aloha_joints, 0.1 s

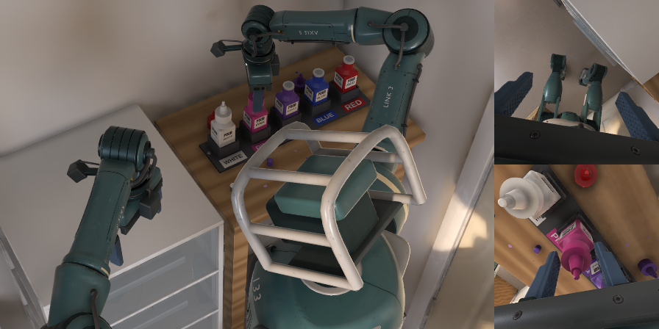R joints -3 125 -5 104 -57 75 156, 372 -458 121, 0 -1 -100, 55 -84 0, 46. L joints 137 24 -97 98 -46 97 -106, 348 58 274, 0 0 -100, 0 -100 0, 110. Torso joints 266. Base. Camera -120 653 1336, 27 -59 -77, -89 -45 3
[2.390, 0.423, -1.692, 1.706, -0.804, 1.693, -1.856, 1.00, -0.061, 2.189, -0.088, 1.809, -0.995, 1.306, 2.715, 0.42, 0.266, 0.000, 0.000, 0.000]

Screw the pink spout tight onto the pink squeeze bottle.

[2.390, 0.422, -1.692, 1.706, -0.804, 1.693, -1.856, 1.00, -0.051, 2.145, -0.065, 1.810, -1.036, 1.339, 2.484, 0.42, 0.266, 0.000, 0.000, 0.000]
